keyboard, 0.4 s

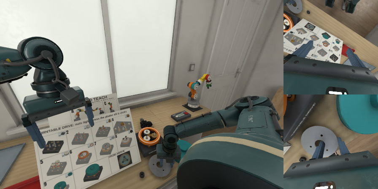R 130 557 353, 1 100 1, 100 -1 -6, 42. L -210 219 234, 0 100 0, -74 0 -68, 110. Base. Camera 575, 0 40 91, 100 0 0

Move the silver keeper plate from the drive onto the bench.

R> f6 x9
